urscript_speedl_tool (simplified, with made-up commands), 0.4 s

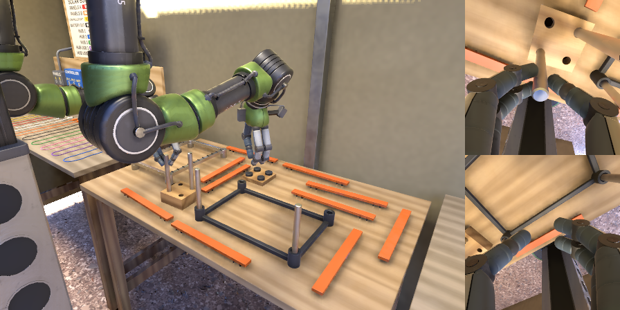R 54 313 748, 0 100 0, 39 0 -92, 26, tips 0 -22 145, 12 21 146, -12 21 146. L -221 402 932, 0 100 0, 92 0 -39, 9, tips 0 14 145, 12 -13 147, -12 -12 147. Base. Camera 557, 0 38 92, 100 1 0

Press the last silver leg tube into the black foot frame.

right: speedl(in_tool([-0.013, -0.032, 0.003, 0.00, 0.00, -0.03]), a=5)
right: rq_move(202)
right: set_thumb([0.000, 0.000, 0.000])
right: set_index([0.000, 0.000, 0.000])
right: set_middle([0.000, 0.000, 0.000])
left: speedl(in_tool([0.000, 0.000, -0.047, 0.00, 0.00, 0.02]), a=5)
left: rq_move(255)
left: set_thumb([0.000, -0.031, -0.015])
left: set_index([0.000, 0.031, -0.015])
left: set_middle([0.000, 0.026, -0.011])
set_base([0.000, 0.000, 0.000])
